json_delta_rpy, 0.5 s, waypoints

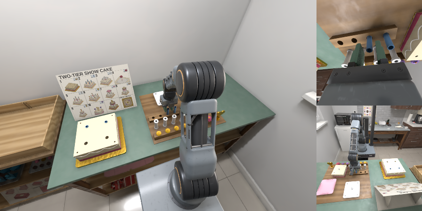R 469 -79 89, 0 0 -100, -1 -100 0, 32. Base. Camera 14 141 683, 63 -21 -75, -32 -95 0

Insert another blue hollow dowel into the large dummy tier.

{"arm": {"position": {"x": 0.0, "y": 0.0, "z": 0.2}, "rotation": {"roll": 0.0, "pitch": 0.0, "yaw": 0.2}, "grip": 0.11}}
